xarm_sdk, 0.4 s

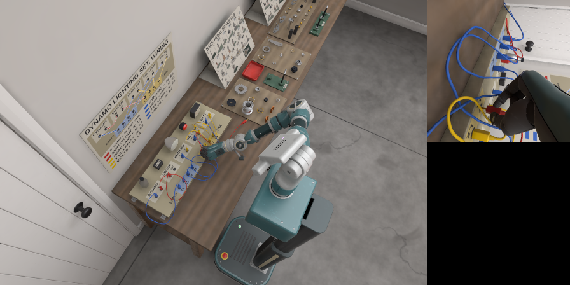R 465 -206 32, 81 -8 -58, 16 98 9, 1, tips 14 35 124, 16 57 125, 6 45 62, -10 43 55, -22 42 51. Base. Camera 104 392 1482, 21 -41 -89, -88 -48 2
arm.set_servo_cartesian([465.2, -206.1, 31.9, 171.1, 54.3, 163.7])
arm.set_gripper_position(7)
arm.move_thumb(13.7, 35.2, 123.9)
arm.move_index(15.9, 56.8, 125.3)
arm.move_middle(6.4, 45.1, 62.5)
arm.move_ring(-10.4, 43.3, 55.4)
arm.move_little(-22.3, 42.2, 50.8)
base.move(0.0, 0.0, 0.0)

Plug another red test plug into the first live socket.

arm.set_servo_cartesian([465.1, -206.9, 28.4, 171.0, 54.3, 163.6])
arm.set_gripper_position(4)
arm.move_thumb(19.2, 67.8, 108.4)
arm.move_index(22.4, 24.6, 107.8)
arm.move_middle(6.4, 45.1, 63.5)
arm.move_ring(-10.4, 43.3, 56.4)
arm.move_little(-21.3, 41.2, 51.8)
